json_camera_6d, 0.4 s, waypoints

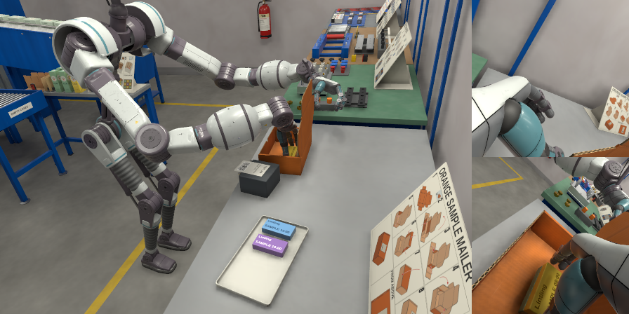R 222 -26 1407, 24 86 45, 33 -51 79, 114, tips 21 -9 153, 30 125 155, 6 125 155. L 388 -223 1466, -24 82 -52, -95 -8 30, 57, tips 21 -19 153, 30 -96 155, 5 -97 154. Base. Camera 1565, -10 -85 -51
{"right": {"position": [0.222, -0.026, 1.407], "rotation": [-0.913, 0.042, 0.406, 0.329, -0.511, 0.794], "gripper": 0.114, "thumb": [0.021, -0.009, 0.153], "index": [0.030, 0.125, 0.155], "middle": [0.006, 0.125, 0.155]}, "left": {"position": [0.388, -0.223, 1.466], "rotation": [-0.201, -0.569, -0.798, -0.951, -0.084, 0.299], "gripper": 0.057, "thumb": [0.021, -0.019, 0.153], "index": [0.030, -0.096, 0.155], "middle": [0.005, -0.097, 0.154]}, "base": [0.000, 0.000, 0.000]}

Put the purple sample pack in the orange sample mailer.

{"right": {"position": [0.208, -0.069, 1.375], "rotation": [-0.911, 0.036, 0.412, 0.337, -0.512, 0.790], "gripper": 0.114, "thumb": [0.021, -0.009, 0.154], "index": [0.030, 0.126, 0.154], "middle": [0.006, 0.126, 0.154]}, "left": {"position": [0.388, -0.223, 1.467], "rotation": [-0.201, -0.569, -0.798, -0.950, -0.084, 0.299], "gripper": 0.057, "thumb": [0.021, -0.019, 0.153], "index": [0.030, -0.096, 0.155], "middle": [0.005, -0.097, 0.155]}, "base": [0.000, 0.000, 0.000]}
